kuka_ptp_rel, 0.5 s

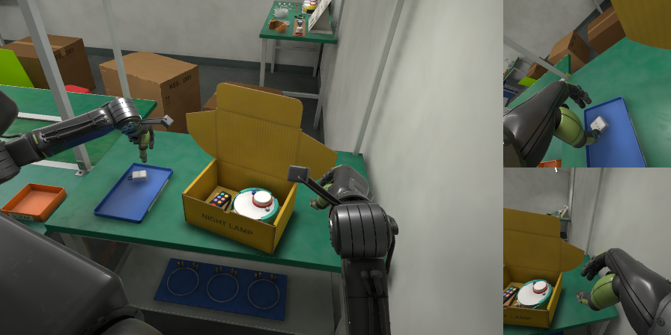R joints 23 37 4 133 43 -83 47, 482 -231 296, 39 46 -80, 92 -20 34, 26, tips 15 26 125, 24 68 125, 6 68 125, -10 40 66, -21 39 60. L joints 58 44 -55 87 30 -84 61, 600 333 131, 0 8 -100, -87 -49 -4, 50, tips 15 -14 124, 24 -80 125, 6 -79 125, -10 -40 66, -21 -39 60. Torso joints 442. Base. Camera 2 -298 716, 72 33 -62, 44 -90 4

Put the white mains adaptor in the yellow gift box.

R: PTP_REL {A1 -0.01, A2 0.01, A3 0.02, A4 0.05, A5 0.01, A6 -0.02, A7 0.02}
R: GRIP(25.8)
L: PTP_REL {A1 -3.30, A2 -2.12, A3 0.39, A4 -9.57, A5 -3.04, A6 0.22, A7 6.08}
L: GRIP(50.7)
